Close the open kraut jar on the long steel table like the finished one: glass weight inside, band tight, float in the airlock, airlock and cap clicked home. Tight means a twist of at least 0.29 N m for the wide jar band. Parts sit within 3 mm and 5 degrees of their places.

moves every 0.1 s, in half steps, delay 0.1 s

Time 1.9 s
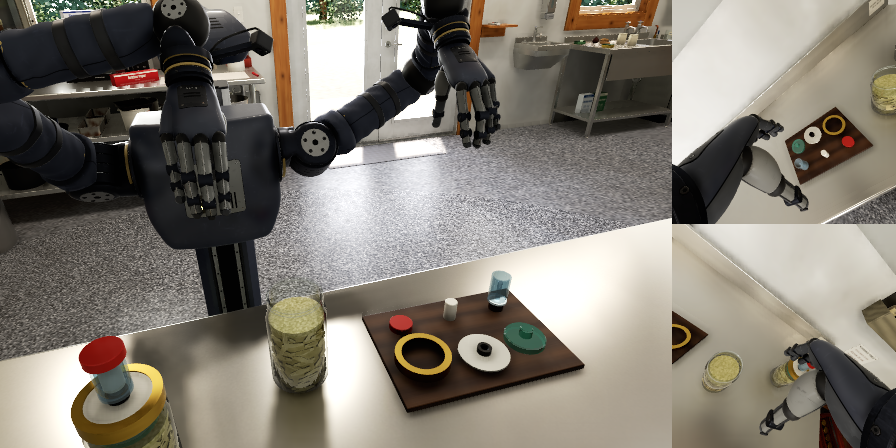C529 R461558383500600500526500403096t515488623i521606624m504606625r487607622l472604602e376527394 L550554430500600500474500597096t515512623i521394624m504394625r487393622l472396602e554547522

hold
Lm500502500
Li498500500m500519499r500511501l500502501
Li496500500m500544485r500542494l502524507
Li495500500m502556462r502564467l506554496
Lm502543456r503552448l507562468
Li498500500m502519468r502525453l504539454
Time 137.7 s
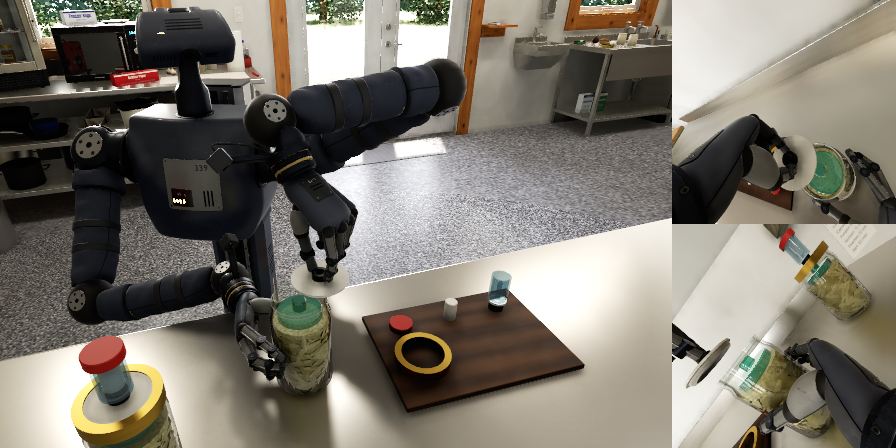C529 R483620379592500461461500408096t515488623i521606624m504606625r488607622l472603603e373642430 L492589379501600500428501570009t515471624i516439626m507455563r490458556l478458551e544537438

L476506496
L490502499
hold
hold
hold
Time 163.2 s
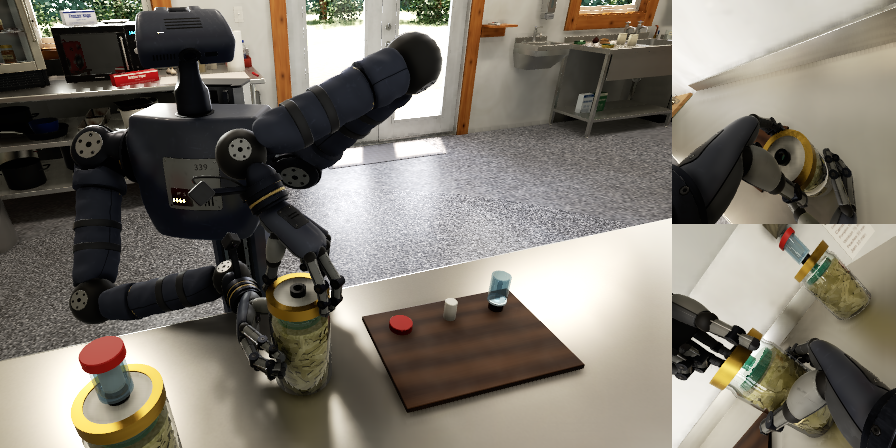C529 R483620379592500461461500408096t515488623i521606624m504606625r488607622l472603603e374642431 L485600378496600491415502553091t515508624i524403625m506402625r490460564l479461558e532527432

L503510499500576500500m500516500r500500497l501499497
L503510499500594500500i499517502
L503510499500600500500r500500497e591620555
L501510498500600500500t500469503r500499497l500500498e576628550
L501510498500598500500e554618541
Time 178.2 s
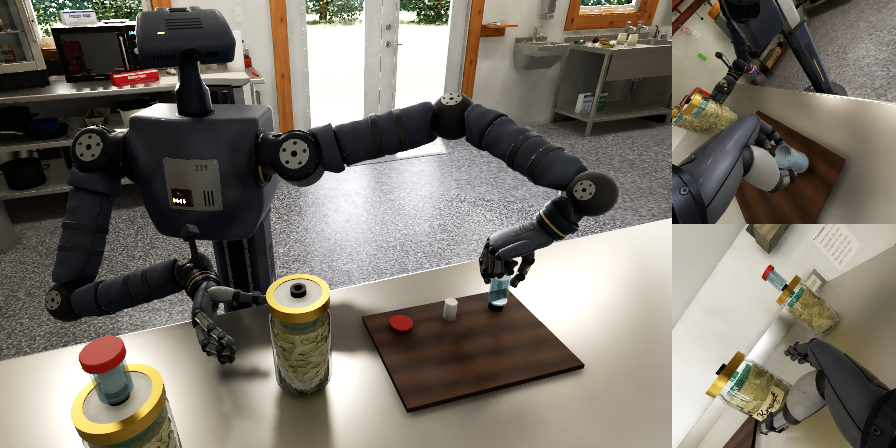C529 R463620388592500461461500408096t515488623i521606624m504606625r487607622l472603603e355647439 L578622416500600500597500474016t515475624i515430625m506456572r490460563l479461557e561559470

Lm500500497l501499498
Lm500500497r500500497l501499498
Lm500500497l500499498
Lm500500497r500499497l500500498
hold
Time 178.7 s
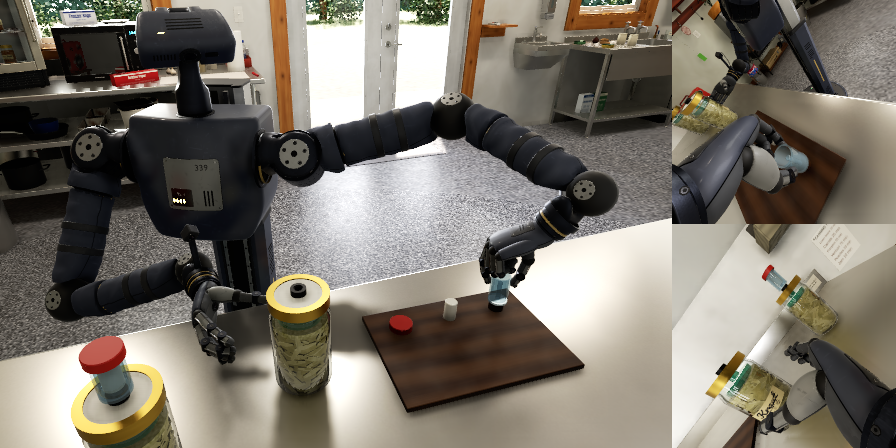C529 R463620388592500461461500408096t515488623i521606624m504606625r487607622l472603603e355647439 L578622416500600500597500474016t515475624i515430625m506456567r490460560l479459554e561559470

Lm500500497r500499498l500499498
hold
L497492501
L497482501m500499499r499499499l500499499
L496462499500496500500
L493440496500490500500
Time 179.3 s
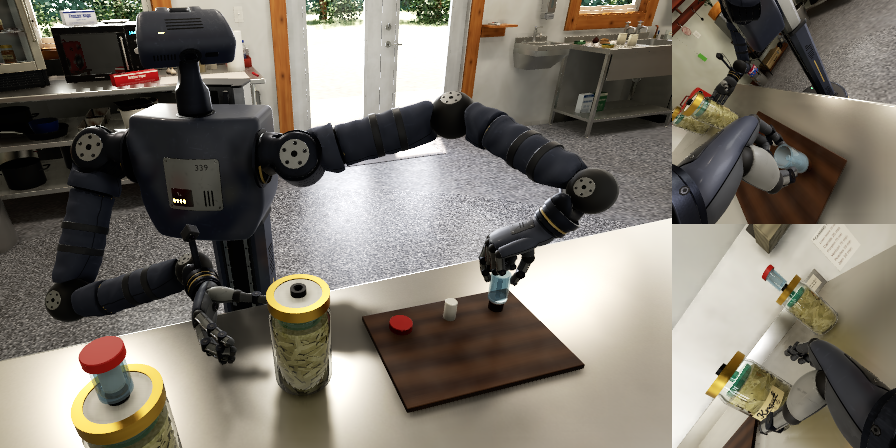C529 R463620388592500461461500408096t515488623i521606624m504606625r487607622l472603603e355647439 L578621416500600500597500474017t515475624i515430625m506456564r490459557l478458552e561558470

L474428489500484500500r500499499e491472516
L448432479500478500500e487464521
L429440473500472500500e486464525
L420446468500470500500e484464524
L416452466499468502500
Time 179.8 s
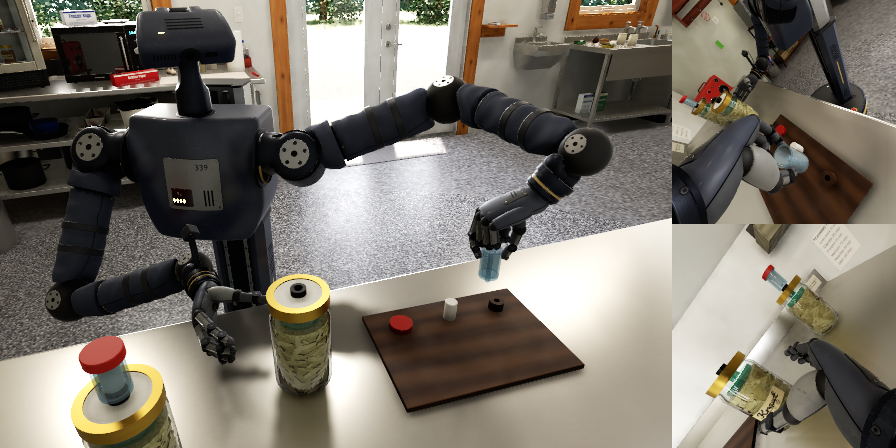C529 R463620388592500461461500408096t515488623i521606624m504606625r487607622l472603603e355647439 L567604412501600500600499491017t515475624i515430625m506455563r490457556l478458551e558551475

L415458464499466502500e494492525
L417460465499466502500e506522525
L419462465497466501500e513536519
L419464465497464501500e511534510
L418464467500464500500e503510503
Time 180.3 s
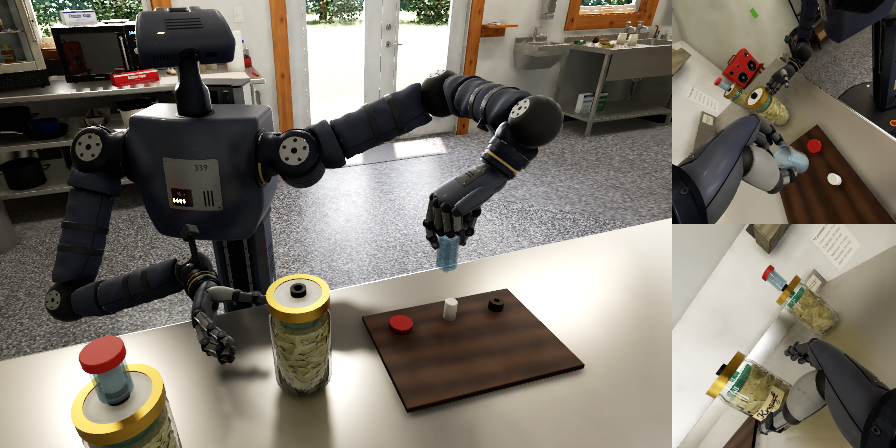C529 R463620388592500461461500408096t515488623i521606624m504606625r487607622l472603603e355647439 L545592402500600500598500522017t515475624i515430625m506455563r490457556l478458551e557551481

L418464467500466500500
L416466466499466502500
L415468464499464502500e497488484
L415470464499464502500e495482477
L413472463499466502500e485460476
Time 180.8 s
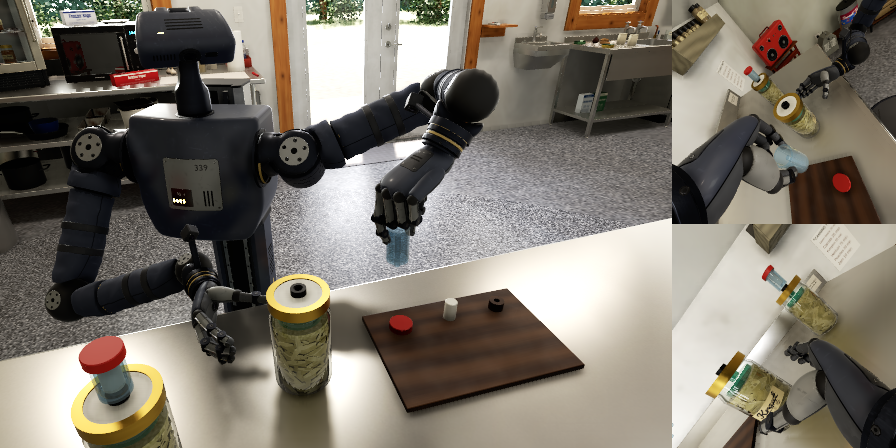C529 R463620388592500461461500408096t515488623i521606624m504606625r487607622l472603603e355647439 L522582393501600500585499553017t515475624i515430625m506455563r490457556l478458551e557549479

L411476463500466500500e472438476
L409482462498468499500e461426472
L409490462498472499500e450422471
L421498466499478502500e456438467
L436504471499484502500e469462465
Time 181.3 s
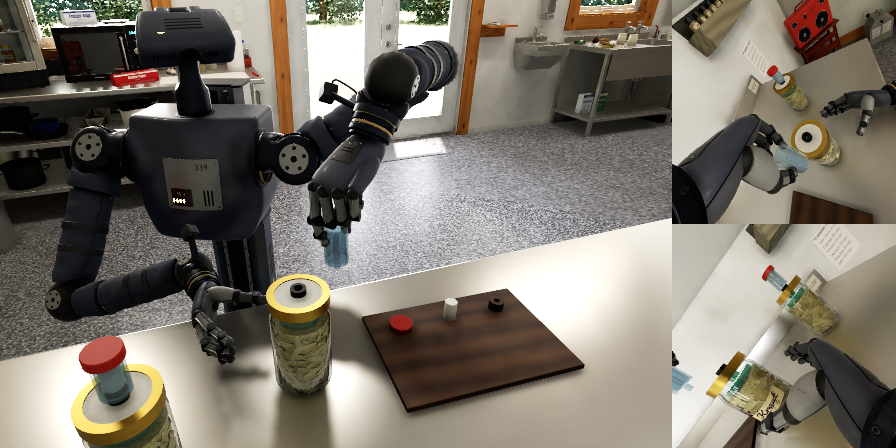C529 R463620388592500461461500408096t515488623i521606624m504606625r487607622l472603603e355647439 L497576383501600500565499576017t515475624i515430625m506455563r490457556l478458551e548532471

L454506479499488502500e480476470
L470508488499492502500e488488479
L485504495e495496488
L494500498e499500496
Le501500498
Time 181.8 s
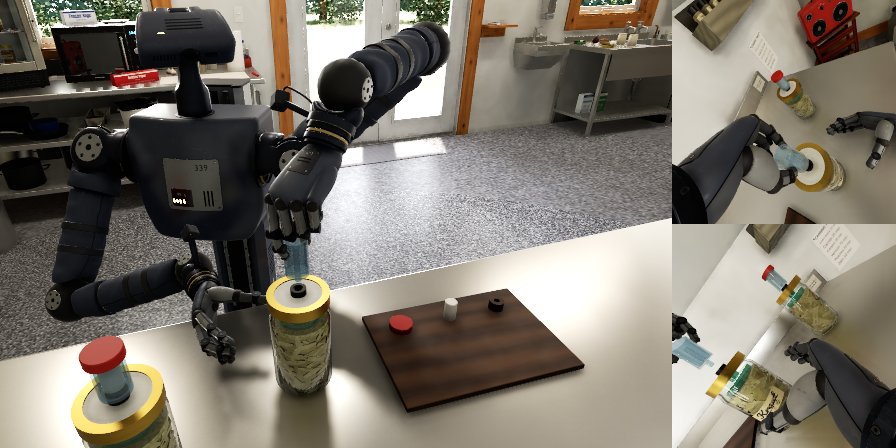C529 R463620388592500461461500408096t515488623i521606624m504606625r487607622l472603603e355647439 L485578378500600500558500582017t515475624i515430625m506455563r490457556l478458551e543526465

hold
hold
Lt500484496i503517495
L500500500
hold
hold
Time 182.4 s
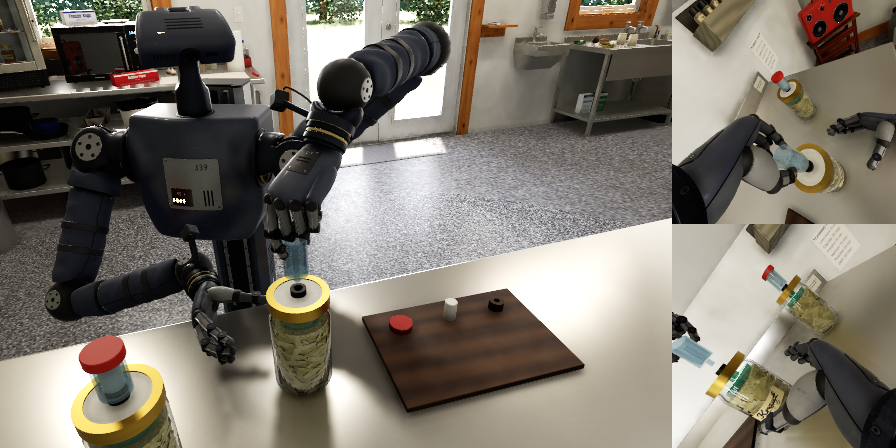C529 R463620388592500461461500408096t515488623i521606624m504606625r487607622l472603603e355647439 L485578378500600500558500582017t515475624i516430625m506455563r490457556l478458551e543526464

hold
hold
hold
L500512500
L500522500
L502528501
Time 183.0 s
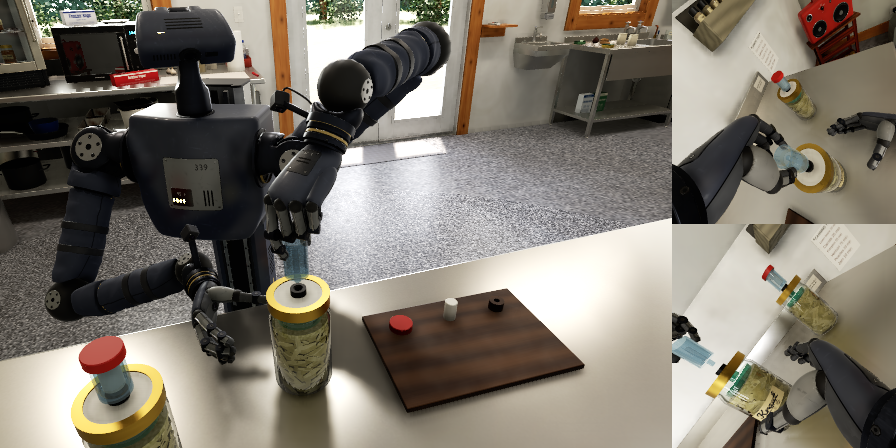C529 R463620388592500461461500408096t515488623i521606624m504606625r487607622l472603603e355647439 L485579378500600500558500582017t514475624i516431625m506455563r490457556l478458551e543526464

L500528500
L499520502t502483496i501516496
L500512500
L500506500
hold
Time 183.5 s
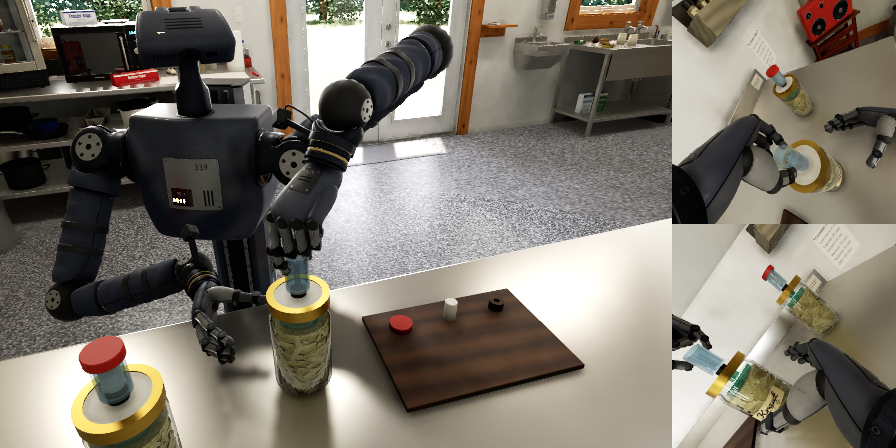C529 R463620388592500461461500408096t515488623i521606624m504606625r487607622l472603603e355647439 L485584378500600500558500582017t514475624i515431625m506455563r490457556l478458551e544527463

hold
hold
L500502500
Lt502487497i502512497
L501502498t501496499i501504499
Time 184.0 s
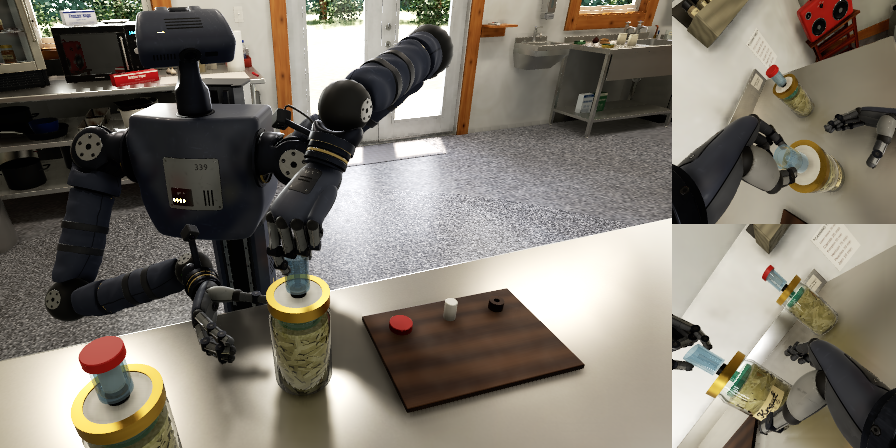C529 R463620388592500461461500408096t515488623i521606624m504606625r487607622l472603603e355647439 L485584379500600500558500582017t515475624i515431625m506455563r490457556l478458551e544527463

Lt500501500i500499500
Lt500502500i500498500
Lt500503500i500497500
Lt500504500i500496500
Lt500506500i500495500m500501505r500500503l501502503
Lm500502507r500501504l500501503
Lt500503500m500502508r500502507l500501504
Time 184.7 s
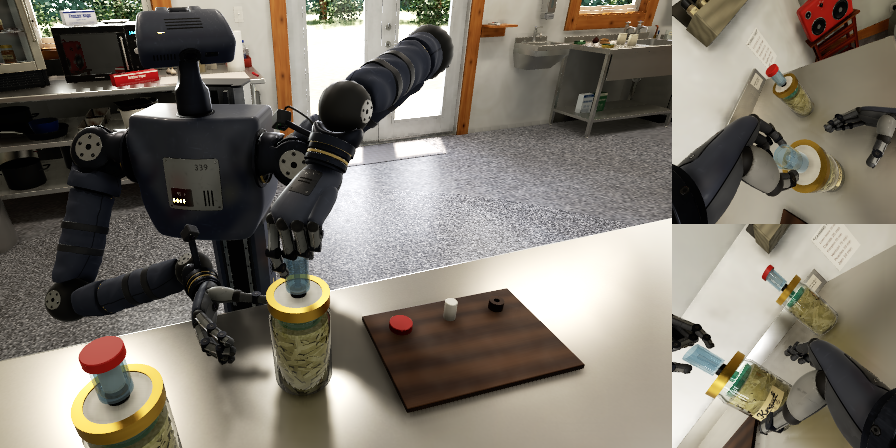C529 R463620388592500461461500408096t515488623i521606624m504606625r487607622l472603603e355647439 L485585378500600500558500582025t515481624i515425625m506456564r490457556l478458552e544527463

Lm500500506r500501504l500501502
L500496500t500495500i500503500m500499505r500501506l501502505
L500486500i500504500m500499503
L504476501
L519462506t500497500i500503500
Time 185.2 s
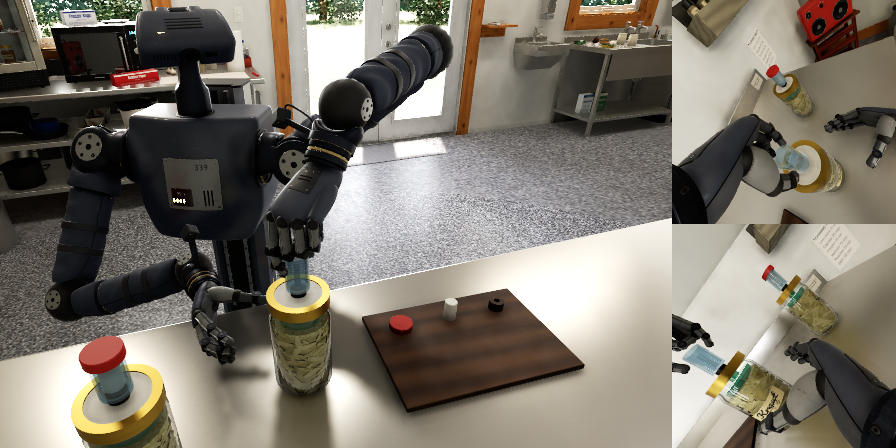C529 R463620388592500461461500408096t515488623i521606624m504606625r487607622l472603603e355647439 L485583378500600500558500582024t515480624i515426625m506456574r490460565l479461558e544527463

L538456512t500499500i500501500
L565472521t500496500i500504500m500500499r500500499e525532540
L585498530t500501500i500500501m499500500r500501500
L592518534t500494499i500505499m500500499r500500499
L590532534501500498500t500502500i500499500m500500501r500500501e531560552
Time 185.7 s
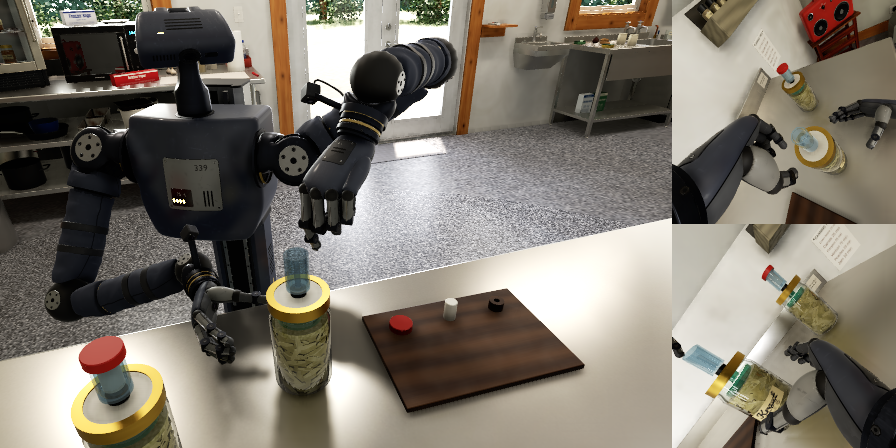C529 R463620388592500461461500408096t515488623i521606624m504606625r487607622l472603603e355647439 L499576383499600500557501582019t515477624i515429625m506457574r490460566l479461559e550535472

L585542536e518546554
L579548536m500500501e511538558
L574556539e503530556
L574562539e497524554
L570564537
